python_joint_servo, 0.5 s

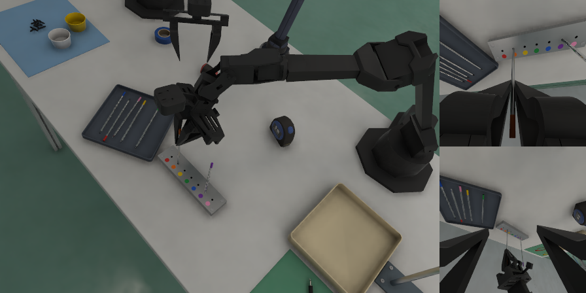R joints 62 3 104 -15 43 28, 311 -77 164, 40 36 -84, -68 73 -1, 66. L joints 49 36 62 -16 58 32, 494 45 118, 45 -16 -88, 37 93 2, 4. Camera 785 295 713, -48 -25 -84, -63 77 14
right.servo_j([1.081, 0.054, 1.816, -0.269, 0.750, 0.482])
right.gripper.move(0.066)
left.servo_j([0.851, 0.625, 1.075, -0.272, 1.020, 0.559])
left.gripper.move(0.004)

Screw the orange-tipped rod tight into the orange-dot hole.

left.servo_j([0.704, 0.615, 1.094, 0.257, 0.998, -0.577])
left.gripper.move(0.000)
